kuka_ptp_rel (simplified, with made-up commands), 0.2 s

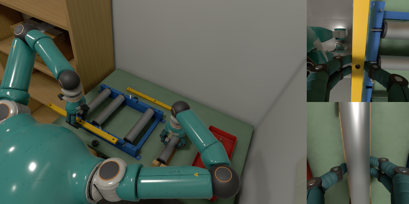R joints 121 98 -84 124 103 -84 -38, 432 -303 41, 1 0 -100, 0 100 0, 35, tips 0 -26 145, 12 26 146, -12 27 146. L joints 151 61 -78 141 -55 79 110, 262 73 122, 1 1 -100, 100 1 1, 16, tips 0 17 144, 12 -16 146, -12 -16 146. Torso joints 335. Base. Camera -118 -433 861, 64 29 -71, 49 -87 9

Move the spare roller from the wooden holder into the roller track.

R: PTP_REL {A1 1.23, A2 0.21, A3 1.24, A4 -0.51, A5 1.55, A6 -2.03, A7 -0.23}
R: GRIP(20.3)
R: SET_thumb({thumb_x 0.0, thumb_y -1.3, thumb_z 1.2})
R: SET_index({index_x 0.0, index_y 1.6, index_z 0.9})
R: SET_middle({middle_x 0.0, middle_y 1.1, middle_z 1.0})
L: PTP_REL {A1 0.03, A2 0.03, A3 0.03, A4 0.07, A5 0.03, A6 -0.02, A7 0.05}
L: GRIP(0.9)
